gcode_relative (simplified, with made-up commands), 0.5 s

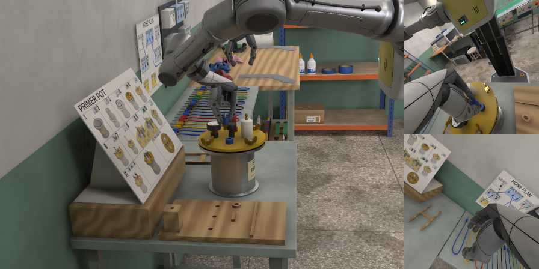R 562 -372 302, 0 0 -100, 100 1 0, 44, tips 14 20 134, 26 81 135, 7 81 136, -11 44 71. L 565 109 244, -1 0 -100, 76 65 -1, 5, tips 16 -36 134, 17 -65 135, 7 -48 68, -11 -46 60. Base. Camera 365 1463 687, 18 -92 -34, -98 -17 -6

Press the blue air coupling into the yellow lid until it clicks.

T2 G91 G1 X-3.8 Y-18.2 Z-16.7 A0.6 B-0.5 C-0.1 S0.0
